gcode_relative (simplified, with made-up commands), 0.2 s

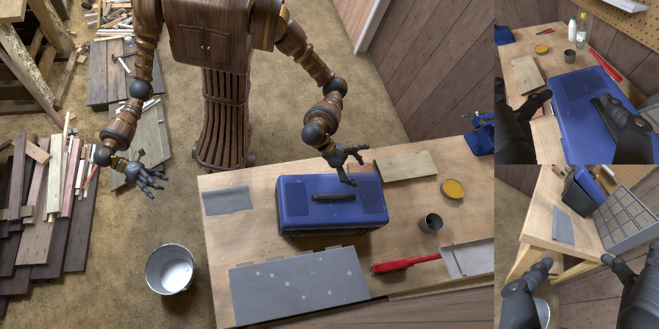R 637 -63 128, 8 94 -34, 68 19 70, 76, tips 0 -47 145, 23 103 129, 0 46 147, -23 103 129. L 492 642 273, 16 82 -54, 98 -19 0, 75, tips 0 47 145, 23 -102 129, 0 -46 147, -23 -102 129. Camera 1064 330 1323, -44 -6 -90, -22 98 4

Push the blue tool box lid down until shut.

T1 G91 G1 X0.1 Y0.1 Z0.0 A0.0 B0.0 C0.0 S76.3
T2 G91 G1 X-24.0 Y-3.0 Z-21.4 A2.4 B6.4 C-4.2 S75.6
